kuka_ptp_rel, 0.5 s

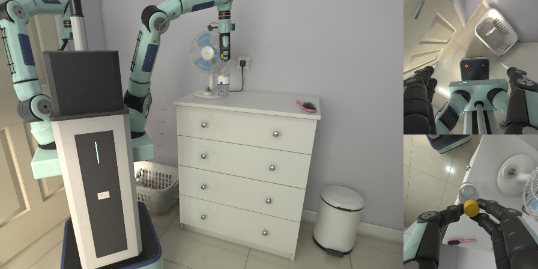R joints 31 -24 -45 73 -60 120 -101, -45 -672 1211, 6 -10 -99, 90 -42 10, 12, tips 0 -21 176, 15 19 178, -15 7 177. L joints -46 16 -8 82 -52 116 90, 444 47 1174, 0 0 -100, 0 -100 0, 152, tips 0 92 177, 15 -91 178, -15 -91 178. Torso joints 392. Camera -1268 -13 1298, 86 -37 -35, -39 -92 0

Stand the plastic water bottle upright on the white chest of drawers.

R: PTP_REL {A1 -13.50, A2 8.63, A3 -21.80, A4 -9.88, A5 7.14, A6 -0.78, A7 -3.60}
R: GRIP(0.2)
L: PTP_REL {A1 -0.04, A2 0.07, A3 0.02, A4 -0.06, A5 -0.03, A6 0.04, A7 0.04}
